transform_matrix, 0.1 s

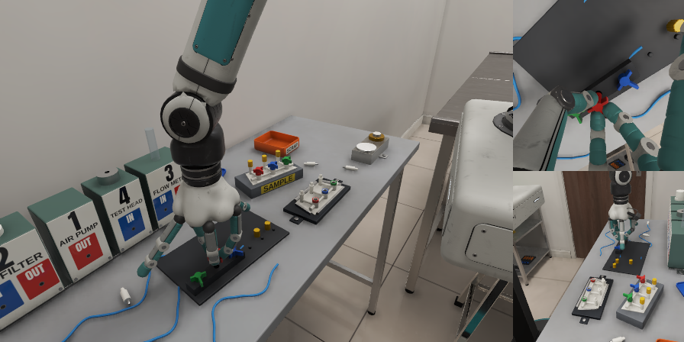R 487 185 60, 0 0 -100, -97 24 0, 11, tips 0 -15 147, 113 -37 129, 8 10 148, -9 10 149, -113 -37 129. Camera 191 502 452, 47 -74 -49, -86 -51 -5
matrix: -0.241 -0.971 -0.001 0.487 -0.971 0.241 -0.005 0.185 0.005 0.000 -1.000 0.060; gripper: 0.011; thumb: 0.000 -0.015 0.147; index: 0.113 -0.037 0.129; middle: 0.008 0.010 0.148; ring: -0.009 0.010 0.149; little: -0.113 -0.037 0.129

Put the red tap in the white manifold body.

matrix: -0.437 -0.899 -0.003 0.485 -0.899 0.437 -0.005 0.180 0.006 0.000 -1.000 0.073; gripper: 0.000; thumb: 0.000 -0.012 0.146; index: 0.112 -0.037 0.129; middle: 0.004 0.008 0.147; ring: -0.005 0.008 0.147; little: -0.113 -0.036 0.129
